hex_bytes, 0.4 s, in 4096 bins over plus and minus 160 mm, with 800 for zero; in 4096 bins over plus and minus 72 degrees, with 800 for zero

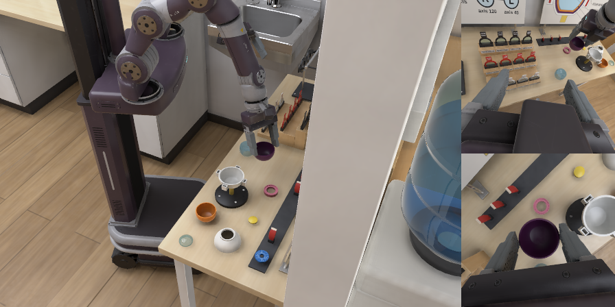R 96 925 1030, 19 93 -30, -86 0 -51, 67. L 67 819 1369, 46 54 -71, -79 -11 -60, 94. Base. Camera 1062, 0 68 73, 100 1 0

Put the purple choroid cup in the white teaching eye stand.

8D8CDE78277B7F5973536802804802800800800000800800800
